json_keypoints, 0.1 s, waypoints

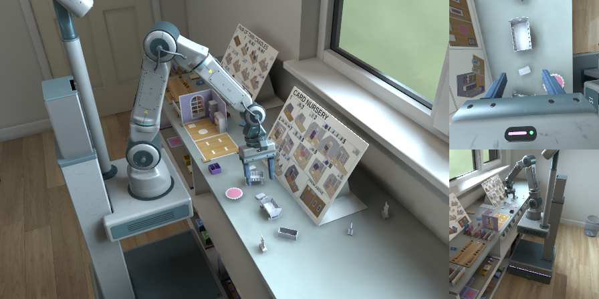R 387 -213 801, -2 -27 -96, -100 6 1, 70. Base. Camera -110 -1229 1710, 29 77 -57, 92 -38 -5
{"arm": {"points": [390.2, -180.1, 916.0, 432.4, -215.7, 800.2, 342.1, -210.3, 801.0]}, "base": [0.0, 0.0, 0.000]}

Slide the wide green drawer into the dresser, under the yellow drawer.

{"arm": {"points": [403.6, -250.0, 915.9, 435.9, -294.8, 800.3, 350.0, -268.3, 801.0]}, "base": [0.0, 0.1, 0.000]}
